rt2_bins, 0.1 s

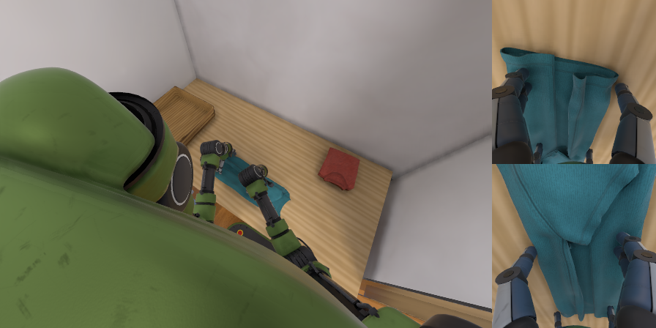R 378 155 24, 0 0 -100, -100 10 0, 119, tips 0 -67 147, 12 69 147, -12 69 147. L 392 364 22, -1 0 -100, 100 -5 -1, 126, tips 0 73 146, 12 -73 146, -12 -72 147. Base. Camera 85 36 855, 38 25 -89, 55 -84 0

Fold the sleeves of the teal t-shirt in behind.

0 127 126 133 128 128 128 17 128 128 128 128 128 128 128 128 128 128 128 132 128 127 128 0 128 128 128 128 128 128 128 128 128 128 128 128
